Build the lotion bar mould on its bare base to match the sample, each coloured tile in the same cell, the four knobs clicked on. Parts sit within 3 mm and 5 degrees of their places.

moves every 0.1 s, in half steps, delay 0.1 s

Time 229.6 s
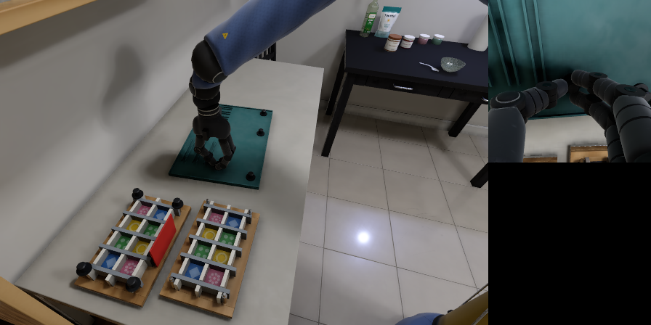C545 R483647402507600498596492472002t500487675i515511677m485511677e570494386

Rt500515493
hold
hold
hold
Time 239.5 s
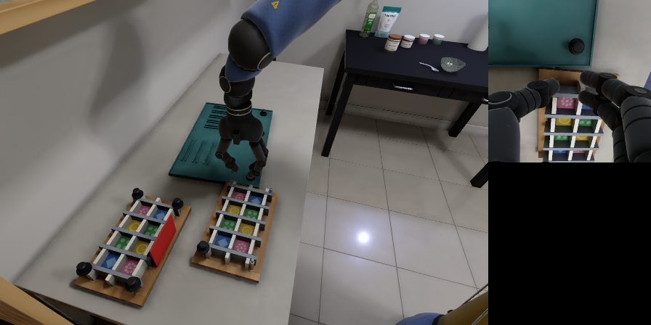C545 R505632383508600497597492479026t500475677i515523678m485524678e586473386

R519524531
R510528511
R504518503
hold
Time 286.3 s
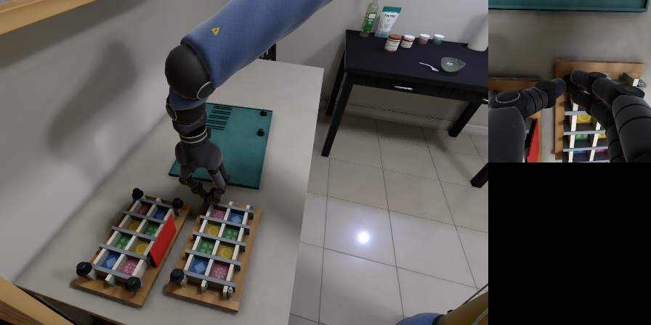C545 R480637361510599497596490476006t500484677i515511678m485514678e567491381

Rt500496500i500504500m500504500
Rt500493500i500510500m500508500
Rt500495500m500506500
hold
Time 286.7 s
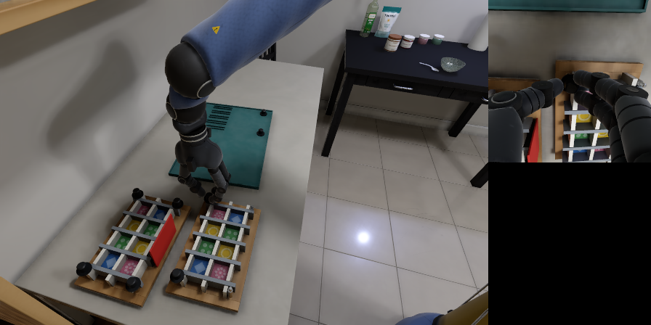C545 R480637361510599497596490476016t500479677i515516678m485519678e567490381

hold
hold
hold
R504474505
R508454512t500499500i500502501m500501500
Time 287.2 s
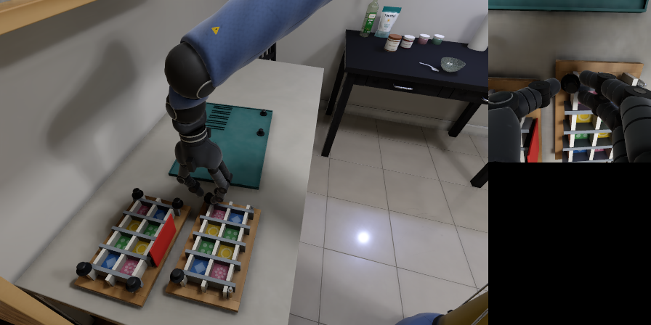C545 R480637361510599497596490476024t500476677i515522678m485522678e567490381

R516456528
R522472550
R528488573
R535500592
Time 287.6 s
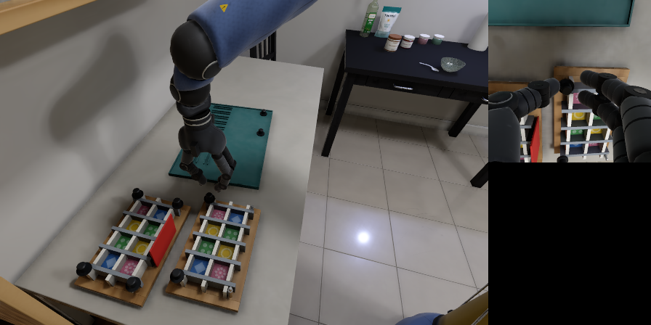C545 R483629368509600497596490476026t500475677i515523678m485523678e572484382

R538506597501498502500
R539506595
R539504595
R540506596
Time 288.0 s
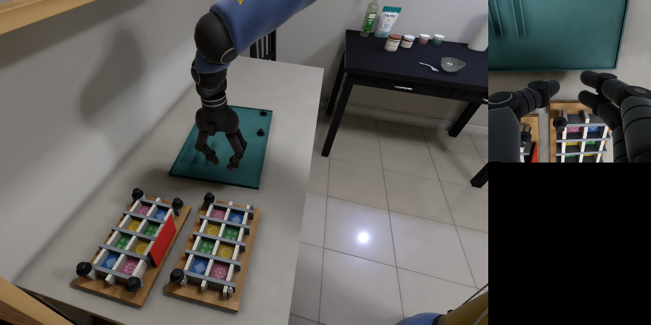C545 R490630388509600497597491476026t500475677i515524678m485523678e579481386

R539506595
R538506597
R537506595501500502500
R538506593e511522523
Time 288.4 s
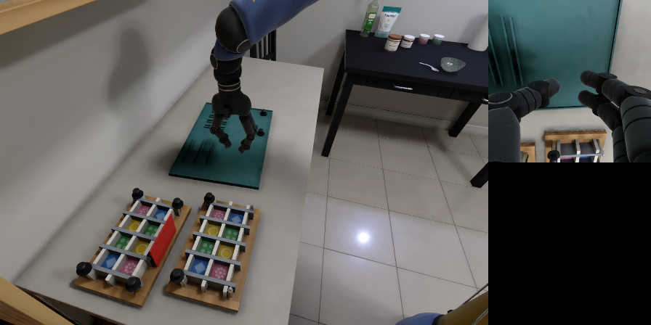C545 R500633413509600497597491476026t500475677i515524678m485523678e586481391

R539504595
R539506595
R537506595
R537506595
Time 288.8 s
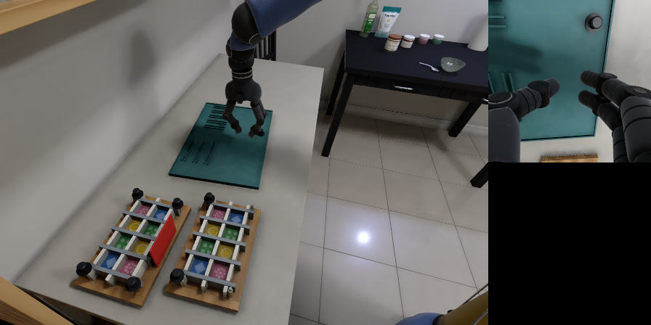C545 R507634431509600497597491476026t500475677i515524678m485523678e589483395

R538506593503500501500
R538506593
R536506594
R536506594501500502500
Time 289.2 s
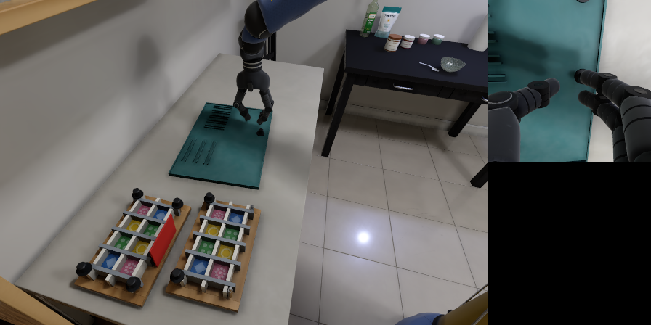C545 R516637456508600497597491476026t500475677i515524678m485523678e591488400

R537506591
R534504586503500501500
R528502567
R519500544
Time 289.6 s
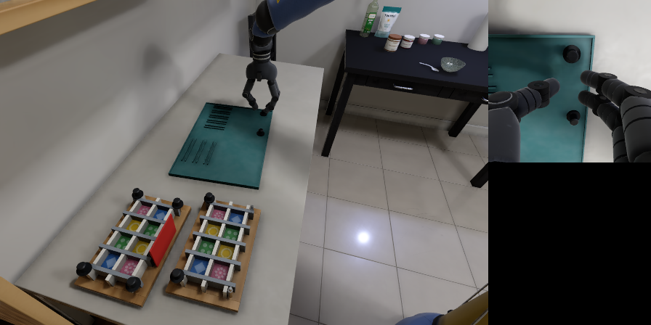C545 R523638474508600497597492476026t500475677i515524678m485523678e592493403

R510498520
hold
hold
hold
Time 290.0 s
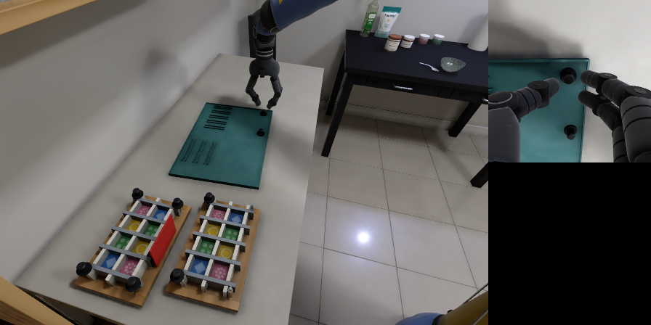C545 R525639480508600497597492476026t500475677i515524678m485523678e592496404

hold
hold
R499498494
hold
hold
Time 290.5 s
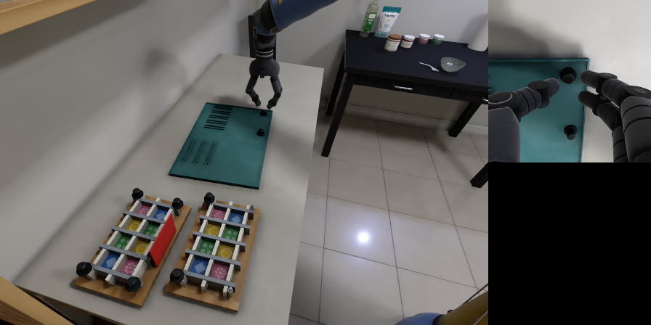C545 R525639480508600498597492476026t500475677i515524678m485523678e592496404

hold
R500512500
R496530502e488548512
R496536500
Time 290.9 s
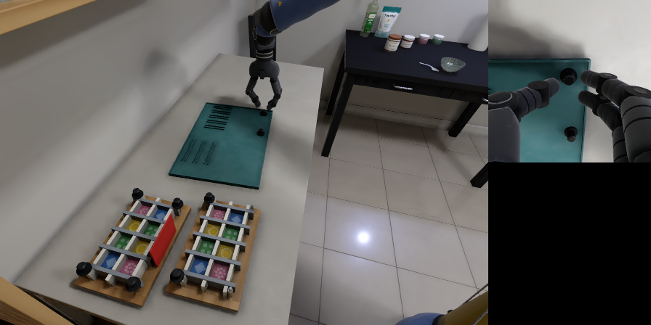C545 R525642480508600498597492476026t500475677i515524678m485523678e591499406

R499528498
R501514497
R503500496
hold
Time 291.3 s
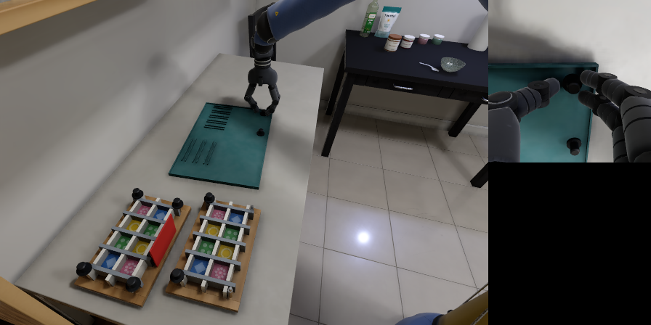C545 R525647480508600498597492476026t500475677i515524678m485523678e591502406

Rt500504500i500495500m500495500
Rt500505500i500494500
Rt500505500i500494500m500494500
Rt500505500i500494500m500494500
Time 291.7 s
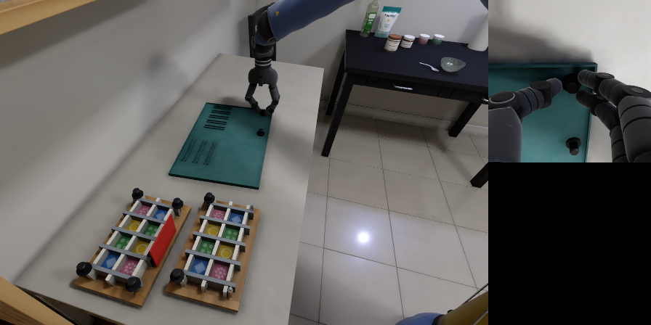C545 R525647480508600498597492476017t500480677i515519679m485519678e591502406

Rt500505500i500494500m500494500
Rt500505500i500494500m500494500
Rt500505500i500494500m500494500
Rt500501499i500498499m500498499
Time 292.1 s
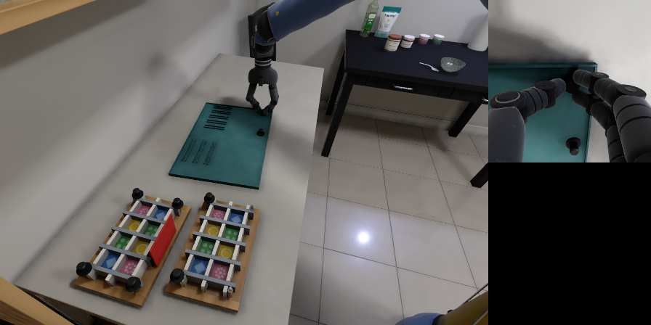C545 R525647480508600498597492476007t500484677i515513679m485513679e591502406

Rt500504498i500497498m500497498
Rt500507497i500495497m500495497
Rt500509496i500494497m500494497
Rt500508497
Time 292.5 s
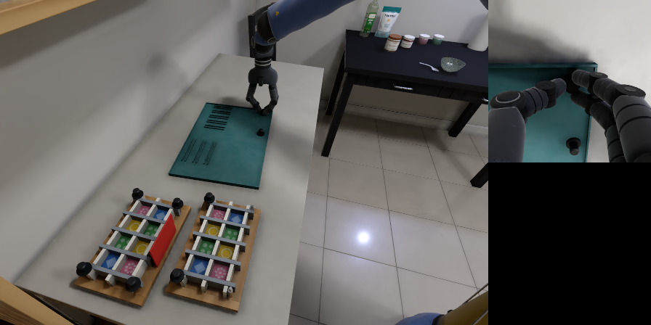C545 R525647480508600498597492476005t500484677i515512678m485513678e591502406

hold
Rm500494498
hold
hold
